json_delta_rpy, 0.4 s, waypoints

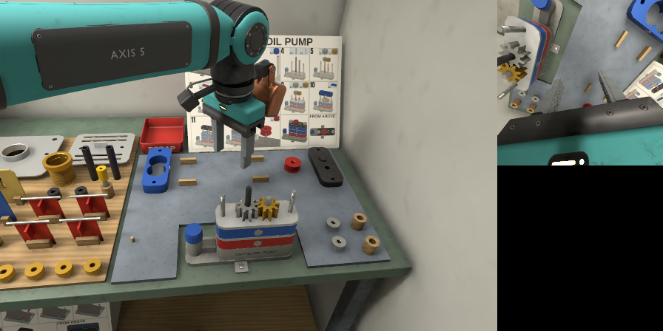R 678 32 141, 0 -1 -100, -4 100 -1, 63. Camera 337 -333 512, 57 53 -63, 71 -70 5

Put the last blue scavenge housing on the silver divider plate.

{"arm": {"position": {"x": -25.2, "y": 128.5, "z": -39.3}, "rotation": {"roll": 0.4, "pitch": -0.5, "yaw": 31.9}, "grip": 0.64}}
